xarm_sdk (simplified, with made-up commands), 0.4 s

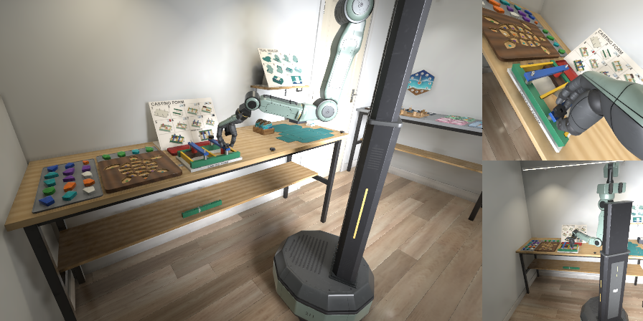R 551 214 104, 3 0 -100, 100 -2 3, 27, tips 11 33 148, 32 78 150, 8 80 150, -14 49 70. Base. Camera -40 1166 488, 43 -81 -39, -88 -48 1
arm.set_servo_cartesian([551.1, 214.5, 103.5, 178.4, 0.1, 88.8])
arm.set_gripper_position(201)
arm.move_thumb(10.5, 32.9, 147.8)
arm.move_index(32.2, 78.1, 150.5)
arm.move_middle(7.9, 80.3, 150.3)
arm.move_ring(-13.5, 49.0, 70.2)
base.move(0.0, 0.0, 0.0)

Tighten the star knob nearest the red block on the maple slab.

arm.set_servo_cartesian([551.0, 214.5, 105.6, 178.5, 0.1, 88.8])
arm.set_gripper_position(345)
arm.move_thumb(17.4, 23.5, 148.9)
arm.move_index(30.5, 89.2, 149.6)
arm.move_middle(7.9, 88.7, 149.8)
arm.move_ring(-13.5, 48.3, 78.2)
